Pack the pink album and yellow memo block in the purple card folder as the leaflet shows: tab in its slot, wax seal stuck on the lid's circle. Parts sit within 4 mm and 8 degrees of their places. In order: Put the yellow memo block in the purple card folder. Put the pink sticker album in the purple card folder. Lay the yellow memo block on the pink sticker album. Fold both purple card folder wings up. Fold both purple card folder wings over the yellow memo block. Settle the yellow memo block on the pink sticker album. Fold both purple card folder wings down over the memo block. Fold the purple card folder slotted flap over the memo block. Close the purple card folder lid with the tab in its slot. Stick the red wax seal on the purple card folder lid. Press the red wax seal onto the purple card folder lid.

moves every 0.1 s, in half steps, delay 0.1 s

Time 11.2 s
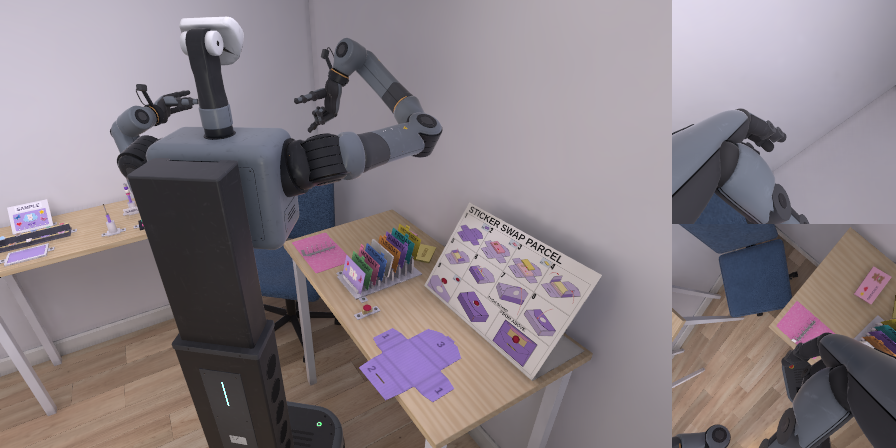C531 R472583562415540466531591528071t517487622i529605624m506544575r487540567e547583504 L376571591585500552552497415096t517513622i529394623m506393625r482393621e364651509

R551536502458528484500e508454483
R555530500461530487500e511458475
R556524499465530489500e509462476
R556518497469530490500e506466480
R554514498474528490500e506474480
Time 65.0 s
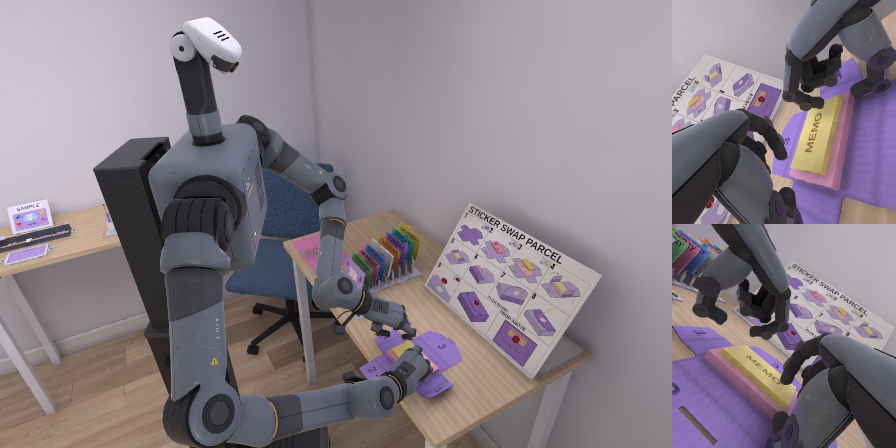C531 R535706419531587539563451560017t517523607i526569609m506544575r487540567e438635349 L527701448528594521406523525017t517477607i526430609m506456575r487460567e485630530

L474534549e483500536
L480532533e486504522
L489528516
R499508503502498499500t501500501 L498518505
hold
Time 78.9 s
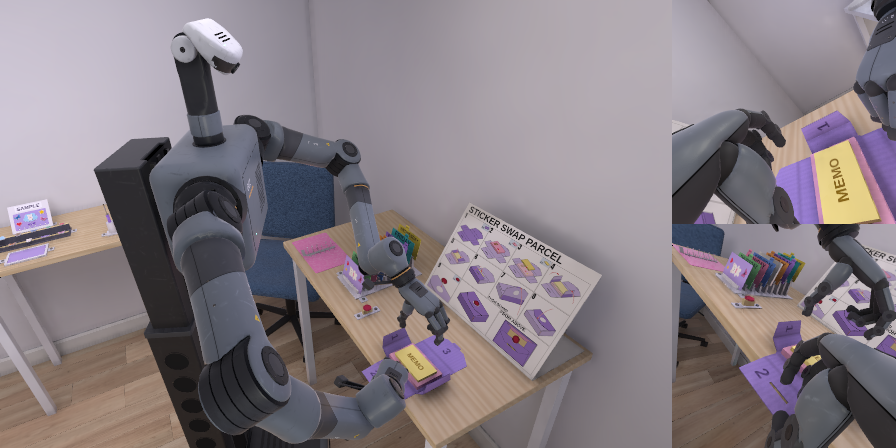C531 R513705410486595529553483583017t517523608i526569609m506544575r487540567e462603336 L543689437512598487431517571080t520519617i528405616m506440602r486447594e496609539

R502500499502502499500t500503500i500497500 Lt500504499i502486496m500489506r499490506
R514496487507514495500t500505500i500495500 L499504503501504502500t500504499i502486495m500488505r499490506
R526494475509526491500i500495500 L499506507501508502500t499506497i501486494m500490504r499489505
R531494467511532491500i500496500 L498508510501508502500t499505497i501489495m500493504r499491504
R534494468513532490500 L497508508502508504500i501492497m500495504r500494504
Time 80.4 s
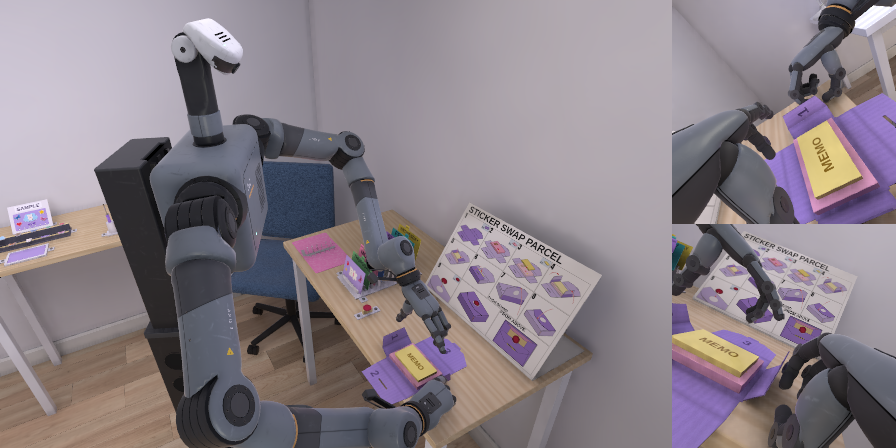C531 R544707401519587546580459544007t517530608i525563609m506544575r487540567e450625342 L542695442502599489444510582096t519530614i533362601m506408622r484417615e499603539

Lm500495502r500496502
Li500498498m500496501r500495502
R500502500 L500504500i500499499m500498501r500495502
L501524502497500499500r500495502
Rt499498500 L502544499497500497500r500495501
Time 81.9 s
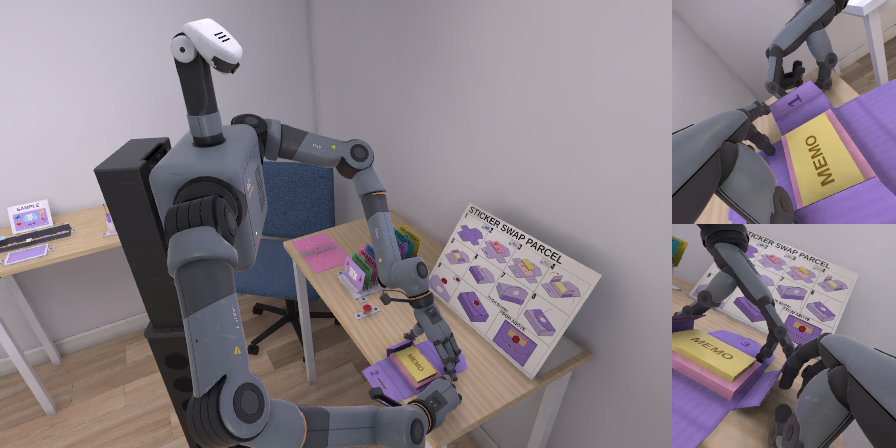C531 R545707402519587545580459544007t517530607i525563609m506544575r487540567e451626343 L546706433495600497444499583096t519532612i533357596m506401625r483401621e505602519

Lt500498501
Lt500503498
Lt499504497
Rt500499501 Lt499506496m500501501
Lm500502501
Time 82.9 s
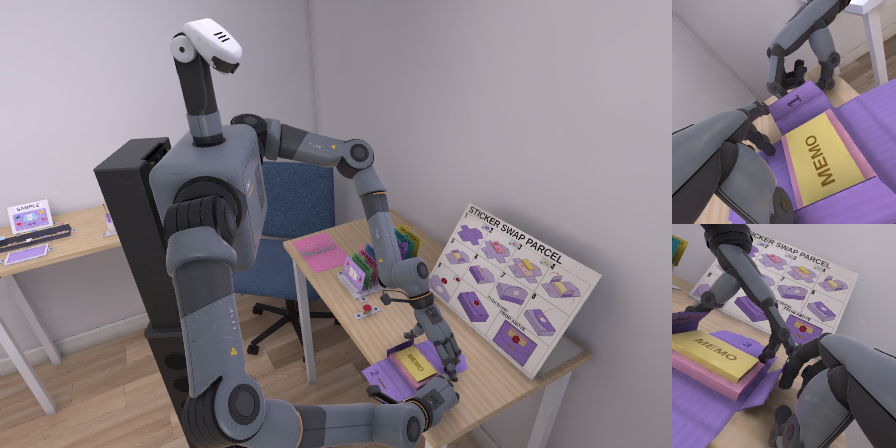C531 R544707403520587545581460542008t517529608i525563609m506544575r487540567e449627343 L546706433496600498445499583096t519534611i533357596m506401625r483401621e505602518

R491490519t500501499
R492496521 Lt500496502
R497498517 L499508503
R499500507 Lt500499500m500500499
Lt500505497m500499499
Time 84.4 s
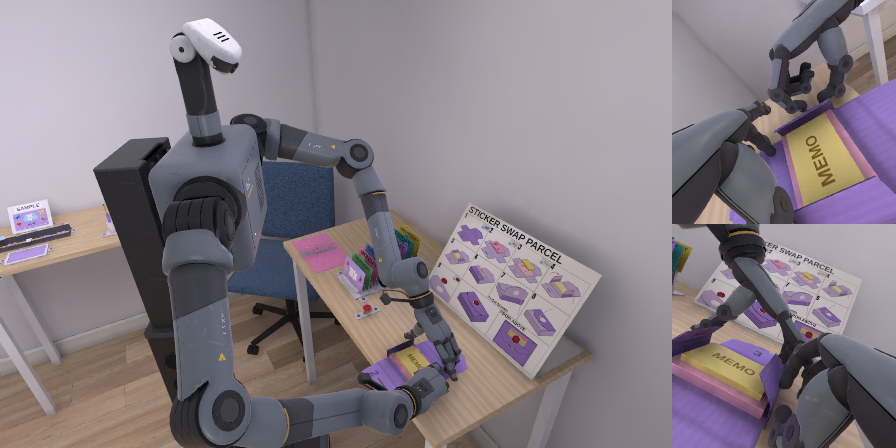C531 R541706409521587545582459541007t517530607i525563609m506544575r487540567e444629344 L546705433496600498445500583096t519532612i533357596m506402626r483401621e505602518

Lt501495503i500505506m500499497
Li499505506m500499497
Lt500502498i499506506m500500499
R501500502 Lt499506496i499507507m500501501
Ri500500499 Lt499505497i499508507m500503503
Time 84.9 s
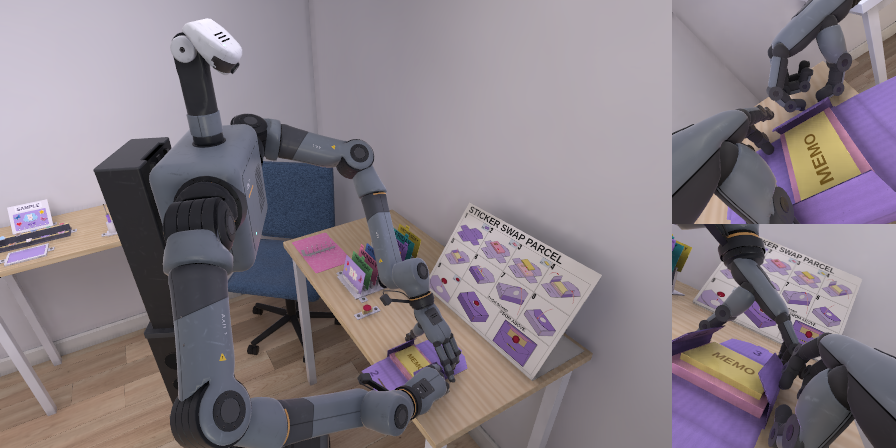C531 R541706409521587545582459541007t517530607i525563609m506544575r487540567e444630344 L546706434495600498445499583096t520525616i532364604m506400622r483401621e505602518

Lt499504498i499506505m500507504
Lt500504497m500507504
Lm500506504
hold
Lt500501499m500503500
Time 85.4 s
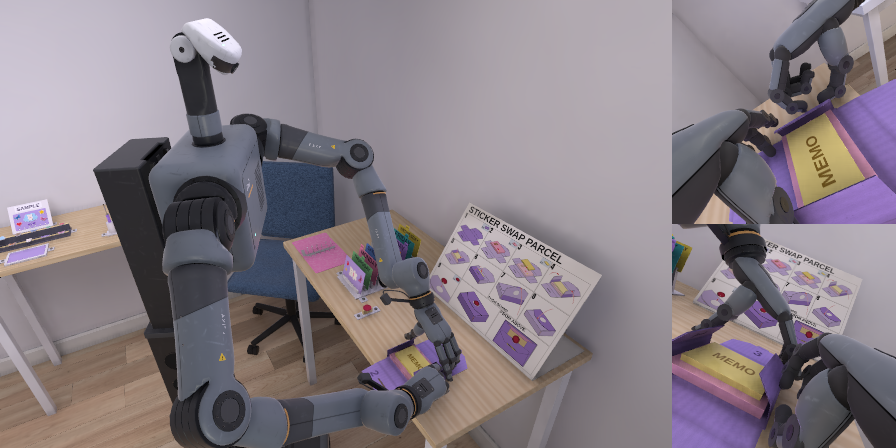C531 R541706409521587545582459541007t517530607i525563608m506544575r487540567e444630345 L546705433496600498445500583096t519532612i531372611m506402626r483401621e505602518

Lt500499500m500500498
Ri500500501 Lt500497502m500495496
Lm500494496
Lt500498502m500496497
hold
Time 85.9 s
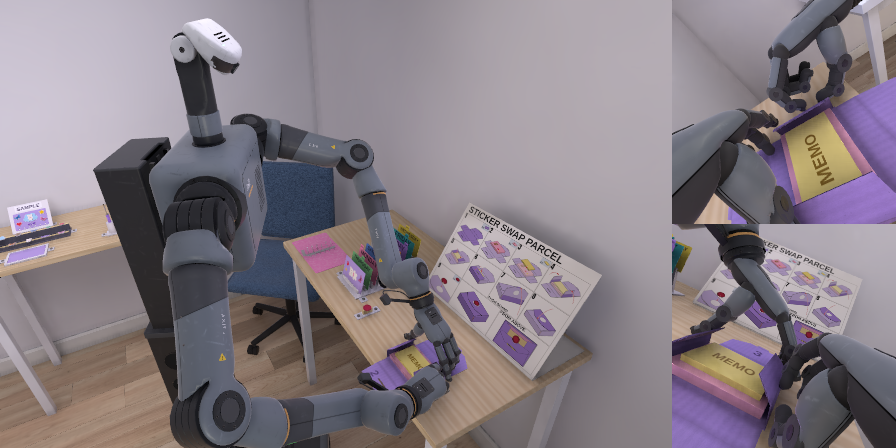C531 R541706409521587545582459541007t517530607i525563609m506544575r487540567e444630344 L546706434495600498444499583096t519531612i531372611m506400623r483401621e505602518

Lt500498502m500501502
Lt500497502m500506504
Lm500507504
hold
Lt499505496m500501501
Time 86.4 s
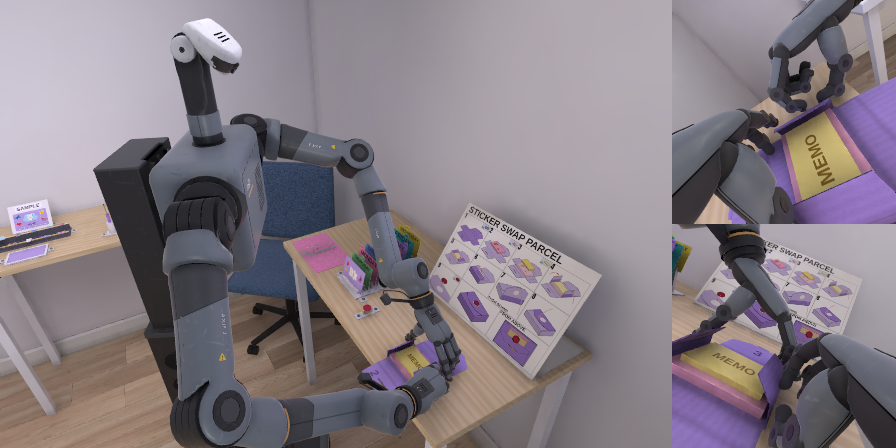C531 R541706409521587545582459541007t517530607i525563609m506544575r487540567e444630345 L546706433495600498444499583096t519527615i531372611m506400624r483401621e505602518

Lt499505496m500501500
Lt499504497i499504503
Lt500504498
Lt500504497m500502500
Lt500504497m500503501
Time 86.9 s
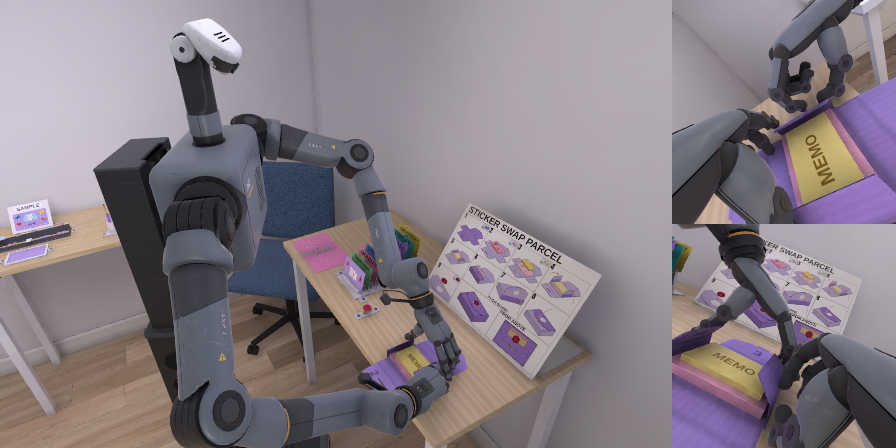C531 R541706409521587545582459541007t517530607i525563609m506544575r487540567e444630345 L546706433496600498444499583096t518531613i531375614m506400624r483401621e505602518

Ri500501499 Lt500503497
Lt500501499m500504502
Lt500498502
Lm500504501
Lt500497502
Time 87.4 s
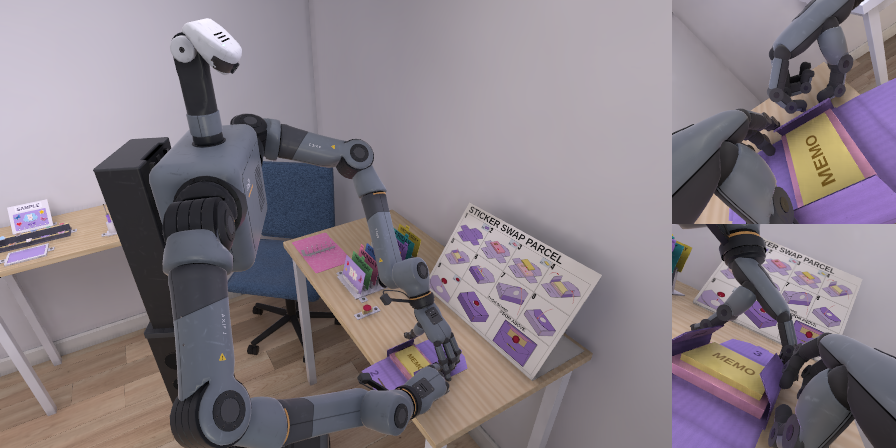C531 R541706409521587545582459541007t517530607i525564608m506544575r487540567e444630345 L546706433496600498444499583096t518533611i531376614m506401625r483401621e505602518

Ri500500501
Ri500499501 Lt500499501m500504500
Lt500498502m500503500
Lt500497502m500503499
hold
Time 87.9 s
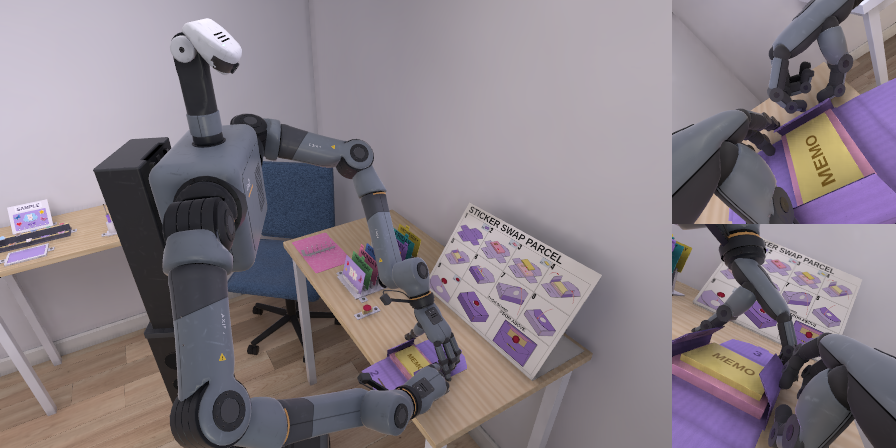C531 R541706409521587545582459541007t517530607i525563609m506544575r487540567e444630345 L546706433496600498444499583096t519528615i531376614m506401625r483401621e505602518

R503502492t500495500i500505500 Lt500503498
R508502474t500493501i501508500 Lt500503498m500504501
R500498461 Lt499504497m500504503
R468492457t500497500i500503500 Lt499504497m500505503
R437490460 Lt499504496m500505503
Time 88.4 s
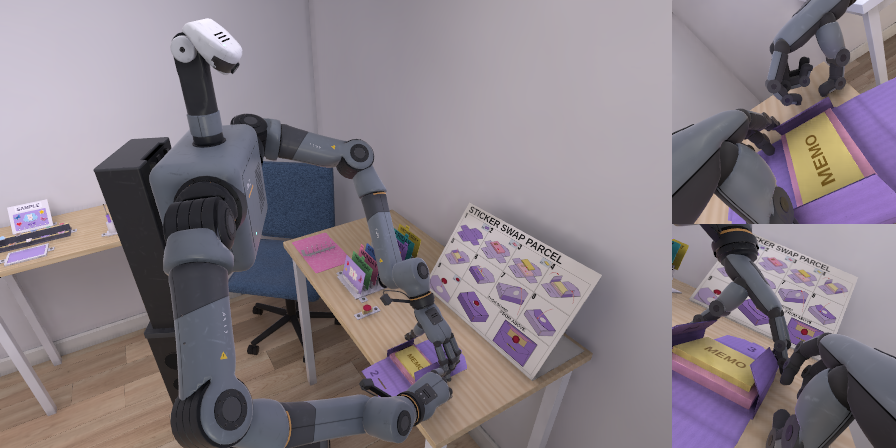C531 R541706404521587545582459541016t517524608i526570609m506544575r487540567e445627343 L546706433495600498444499583096t519531613i531376614m506401624r483401621e505602518

R422488467498496501500 Lt500502499m500503502
R429490483495488504500 Lt500499501m500502501
R450496507492480508500 Lt501497502m500501500
R467502523491472510500 Lt500497502m500501498
R474504529490470511500 Li500501500m500500497
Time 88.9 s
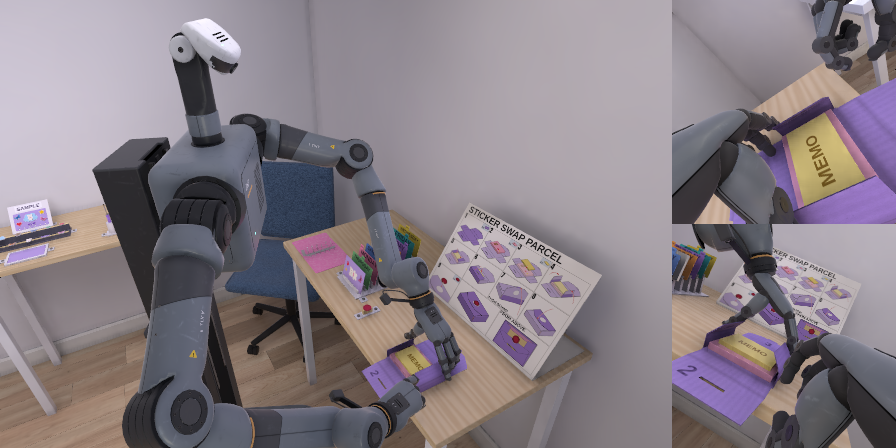C531 R524703398515589543579463549017t517523608i526570609m506544575r487540567e436617336 L546705433496600498444500583096t518532612i531376614m506401626r483401621e505602518

R475504527487470510500
R474502529487470510500
R472502530490470511500 Lt500498502i500501501m500502501
R472502530490470511500 Li499505503m500503503
R477502523489474509500 Li499506504m500505504
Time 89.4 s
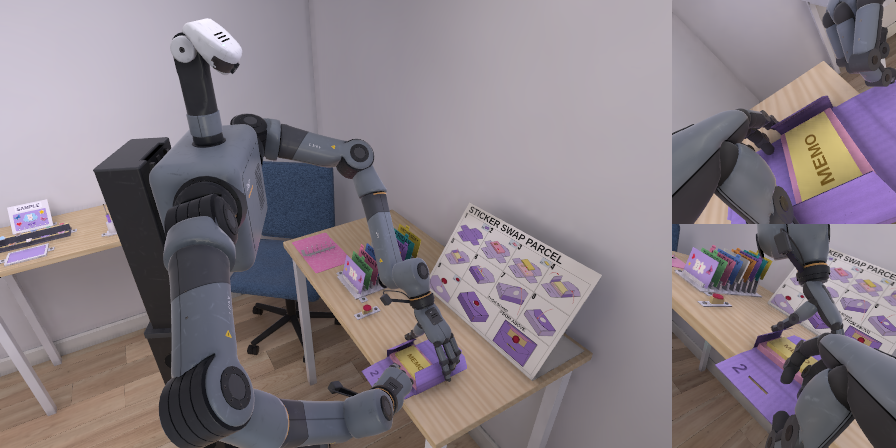C531 R516704406496594535565476572017t517523608i526570609m506544575r487540567e452607333 L546706434495600498444499583096t518530614i531376614m506400623r483401621e505602518

R490500513494486507500
R499500503 Lt499507495i500496498m500500499
Lt499508495i501493496
Li501490493m500499498
Lt500501499i501493494
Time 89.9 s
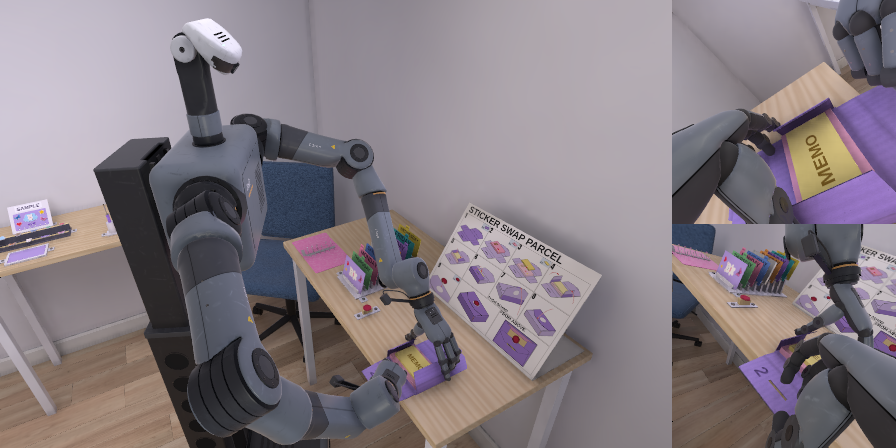C531 R512705409487595530557483580017t517523608i526570609m506544575r487540567e460603334 L546706433496600498444499583096t518530613i531376614m506400624r483401621e505602518

Lt500499500i500496497m500501501
Lt500499501i500500499m500502502
R501498502
hold
Lt500501499i500505504m500501501
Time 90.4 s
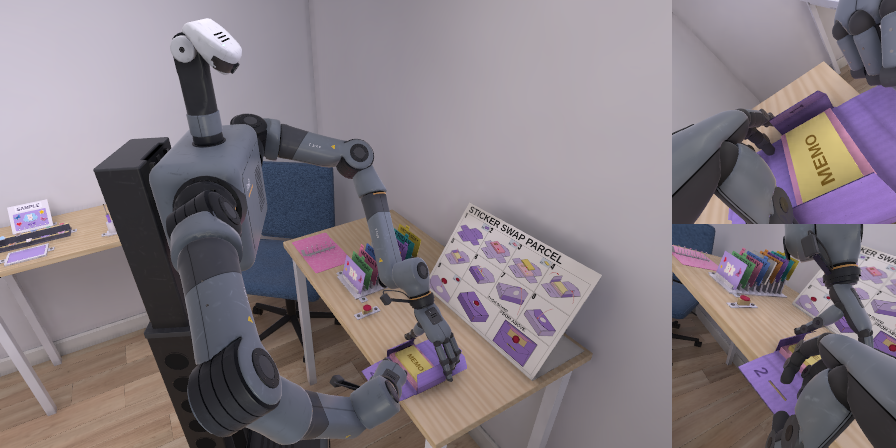C531 R512704409487595530557483580017t517523608i526570609m506544575r487540567e460603334 L546706434495600498444499583096t518530614i532371610m506400624r483401621e505602518

Li499506505
Lt499502498m500502501
Li499506504
Lt500500501i499506504
Lt500497502i499506504m500502501
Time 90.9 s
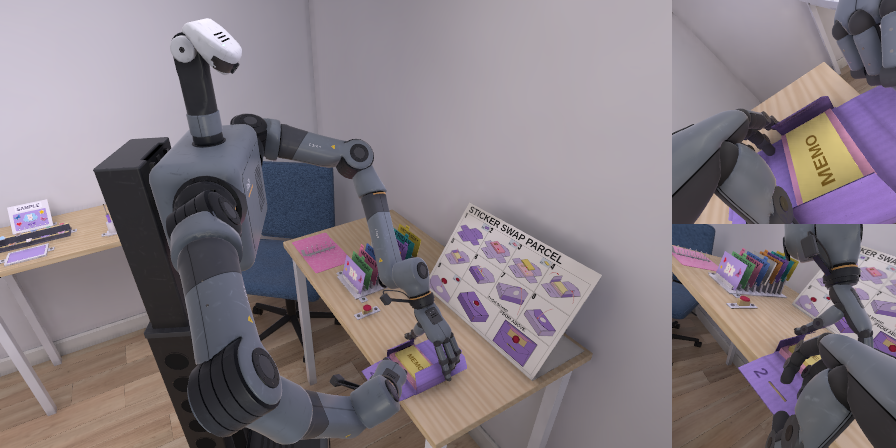C531 R512704409487595530557483580017t517523608i526570609m506544575r487540567e460603334 L546706433496600498444499583096t518532612i531377614m506401625r483401621e505602518

hold
Lt500501500i500499500
Lt500498501i500494496
Lt500499500
Lt500505497i501494496m500502500
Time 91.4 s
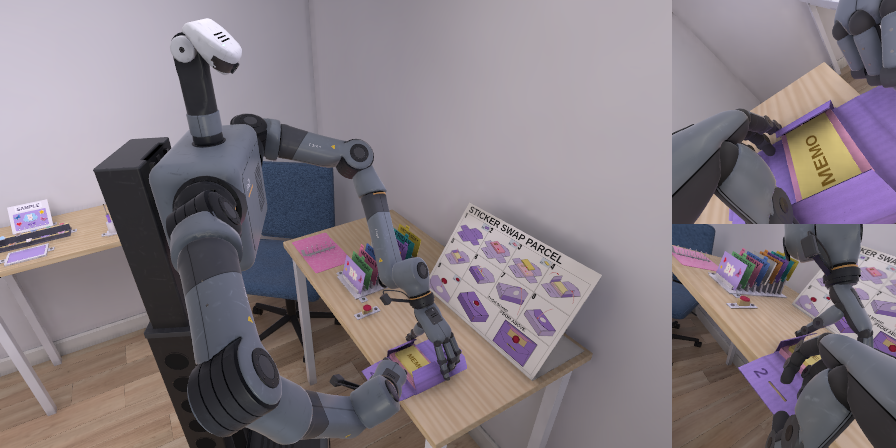C531 R512704409487595530557483580017t517523608i526570609m506544575r487540567e460603334 L546706433496600498444499583096t518525617i531380617m506401625r483401621e505602518

Lt500505497i501494496
Li501494496m500502499
Lt499504497i500494496
Lt499504497i500502501m500502500
Li499504503m500502502
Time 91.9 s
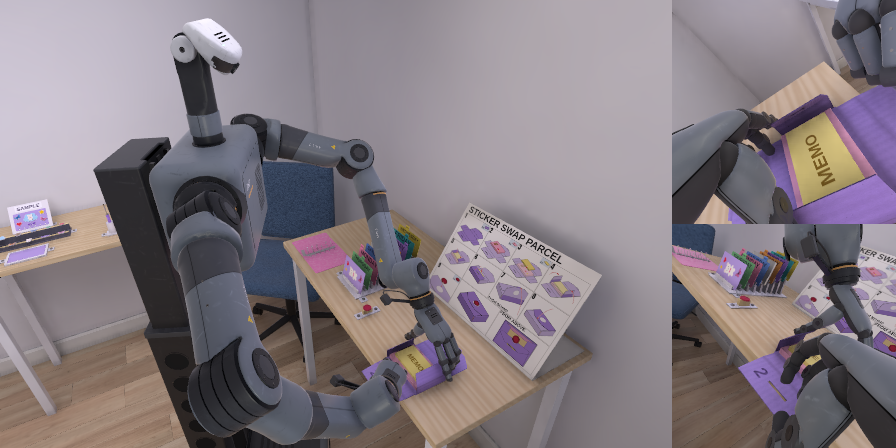C531 R512704409487595530557483580017t517523608i526570609m506544575r487540567e460603334 L546706433496600498444499583096t518532613i532371611m506400624r483401621e505602518

Lt500502498i500505503
Lt500501500i499506504m500503503
Lt500499502i499508505
hold
Lt500501499
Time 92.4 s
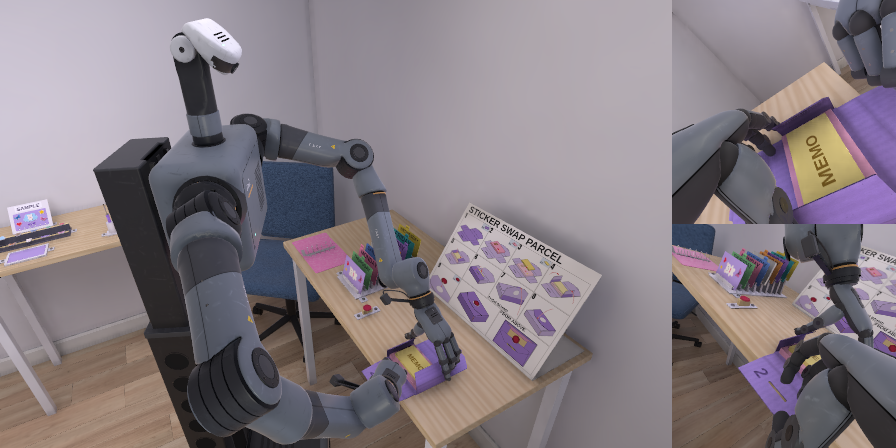C531 R512704409487595530557483580017t517523608i526570609m506544575r487540567e460603334 L546705433496600498444500583096t518529614i531378615m506401626r483401621e505602518

Li500500501m500501499
Lt499506496i500495497m500501498
Li501491494m500500497
Li501492494
hold
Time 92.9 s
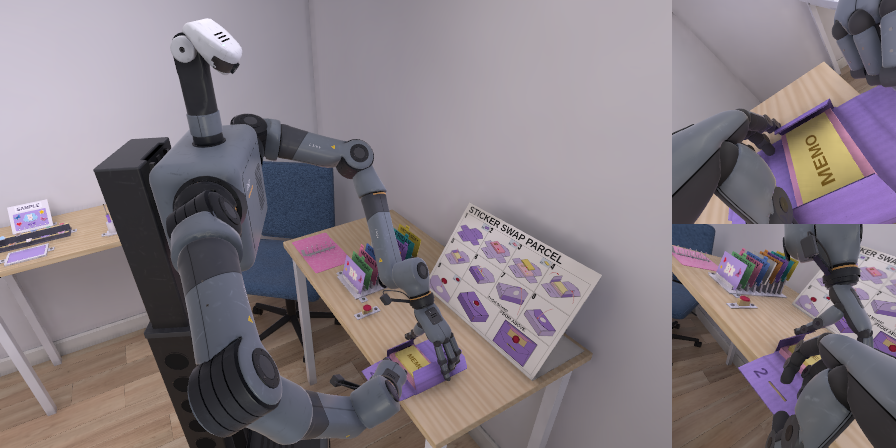C531 R512704409487595530557483580017t517523608i526570609m506544575r487540567e460603334 L546706433496600498444499583096t517531613i531377615m506400624r483401621e505602518

Lt500499501i501494495m500502502
R500508500505500491500 Lt500498501m500503503
R501520497514500478500 Lt500498501m500507504
R501530493520502471500 Li500501501m500507504
R503534492521506469500 Lt500498501i499504503
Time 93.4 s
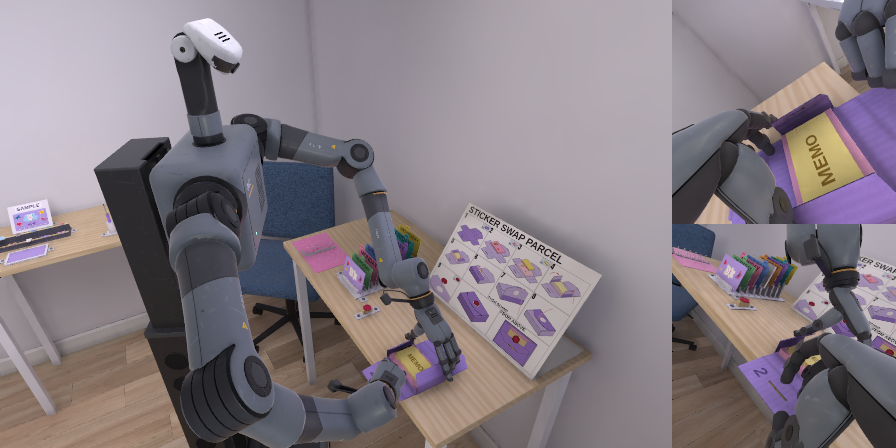C531 R513706410494594534556475579017t517523608i526570609m506544575r487540567e455607334 L546706433495600498444499583096t518530613i532370610m506401625r483401621e505602518

R505530498520506471500 Li499505503m500505502
R510524502519506474500 Lm500503499
R516514506513504481500 Lt500499501i500502502m500501498
R519506509508502492500 Lt500502499i500505504m500497497
R517496508504500498500 Lt499504497i499506504m500497497
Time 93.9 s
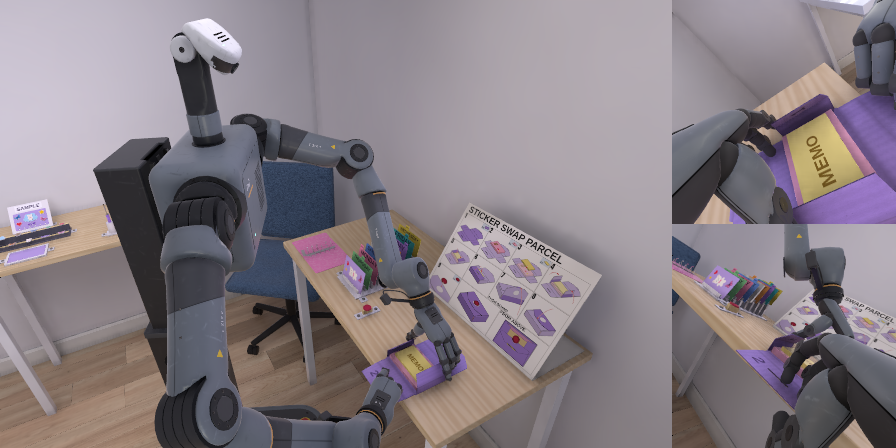C531 R515713409518585549549449570017t517523608i526570609m506544575r487540567e443623340 L546706433496600498444500583096t518527615i531375613m506401625r483401621e505602518

R509488505502500499500 Lt499505496i499506504m500498497
R505474502 Lt500505496i500503502m500499499
R508460499 Li500499499m500501502
R514452502 Lt500499501i501495497m500505504
R525452511 Lt500496503i501493496m500507504
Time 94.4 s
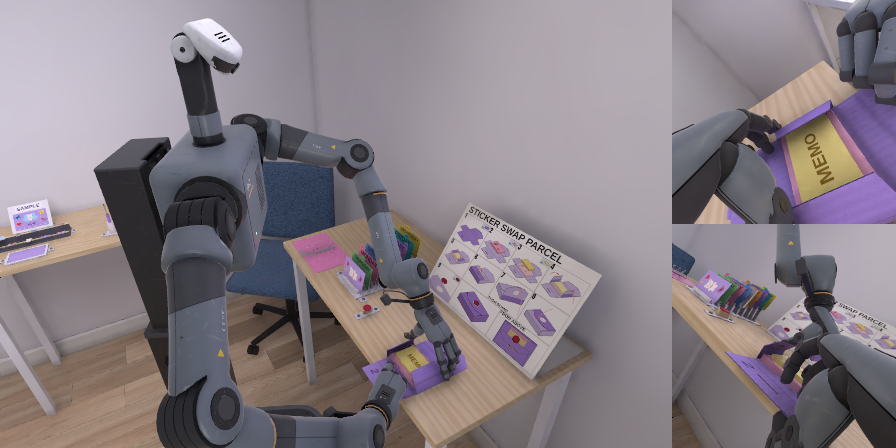C531 R518707410519584551549447569017t517523608i526570609m506544575r487540567e443621339 L546706434495600498444499583096t517534610i531380617m506399622r483401621e505602518

R536460517499502498500 Lt500497503i501496498m500501501
R541468519496504495500 Lt500496503i500495496
R544478520495504493500 Lt501496503i501494496
R547486518497504493500 Lt500499500i500497497
R543494514497504493500 Lt501501499i500502502
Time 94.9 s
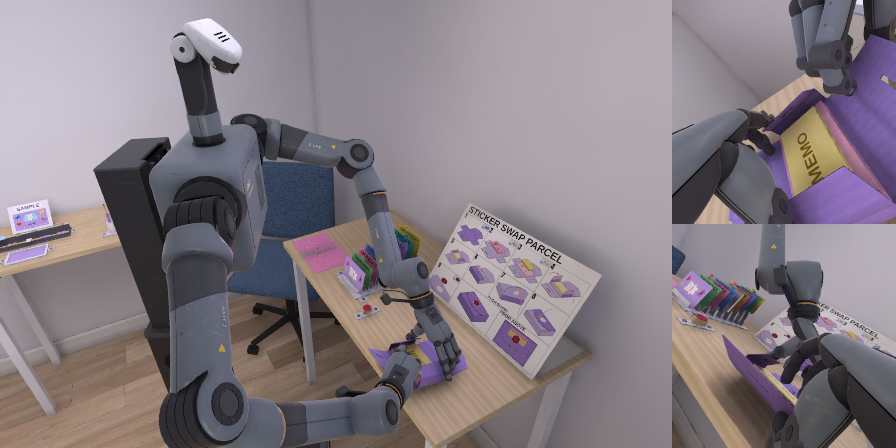C531 R527697414523584549549447569018t517523608i526570609m506544575r487540567e446619338 L546706434495600498444499583096t517527616i531372611m506400624r483401621e505602518

R537498510499506492500 Lt500504498i499505504m500502501
R527500506499504494500 Lt500504497i499506504m500502502
R518502505498504495500
R504498498497504499500
R485496491499506503500 Lt500499501i500499500m500500499
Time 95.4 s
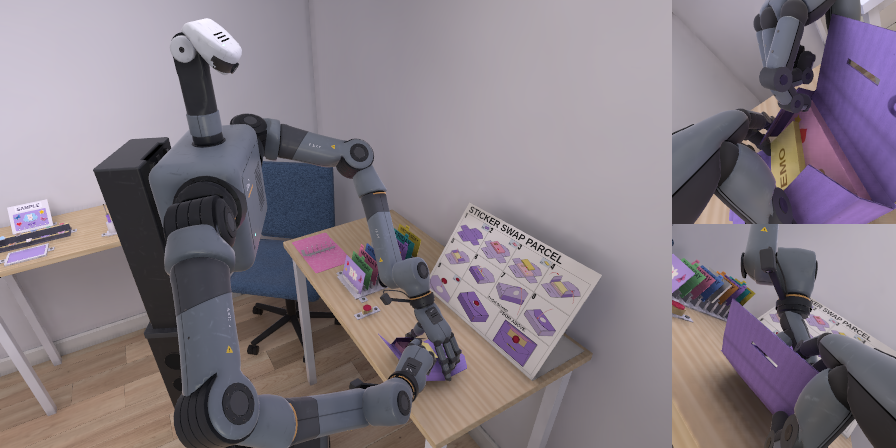C531 R536697416530584546548445569018t518523608i526570609m506544575r487540567e448623341 L546706434496600498444499583096t517531613i531377615m506401625r483401621e505602518

R469490479499508507500 Lt501496503i500502501
R451488467499510512500 Li500503502m500500498
R440488459500512515500 Lt501496502
R434492455502516519500 Lt500499501i500504503m500502501
R434500455503518521500 Lt500502499i500503502m500503503
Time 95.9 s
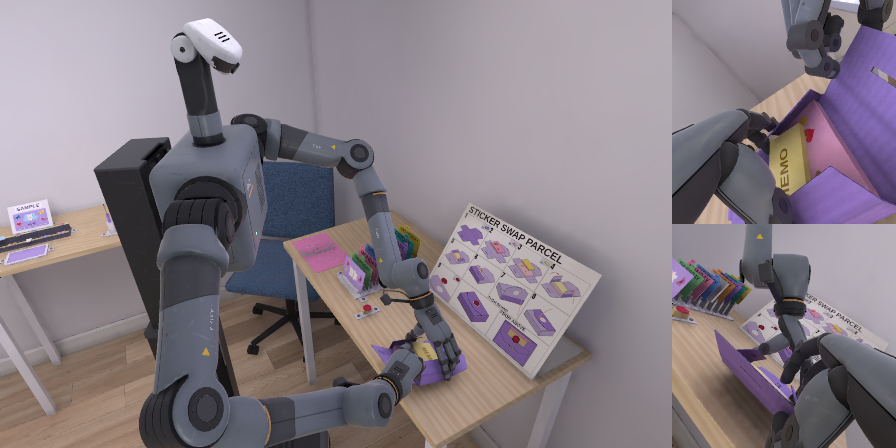C531 R526694410526586543558450565018t517523608i526570609m506544575r487540567e438617336 L546706434495600498444499583096t517528615i531379616m506400623r483401621e505602518

R436508458504520520500
R448514466507518516500 Lt500505497i501495497m500501501
R467518475505516511500 Li501493495
R485516485503512507500
Lt500502498i501494495
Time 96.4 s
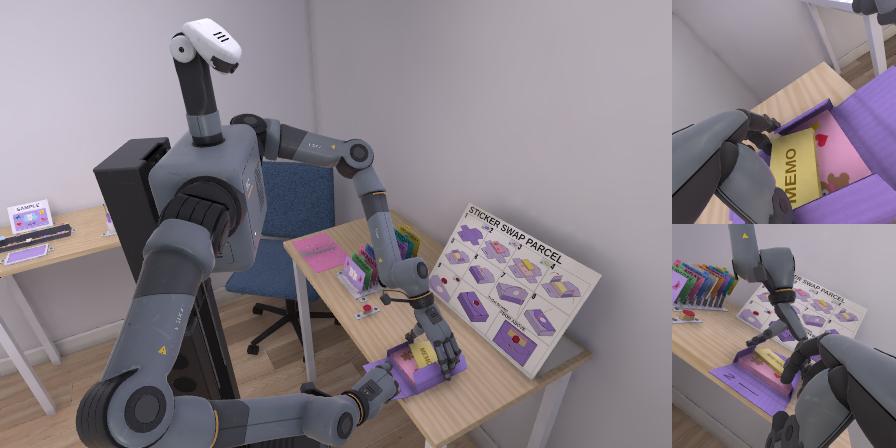C531 R511696400520588543575458552018t517523608i526570609m506544575r487540567e422612334 L546706434496600498444499583096t517529614i531377615m506400624r483401621e505602518

Lt500503498
Lm500502501
Li501494495
Lt500499500i500499499
Lt500499501i500501501m500503501
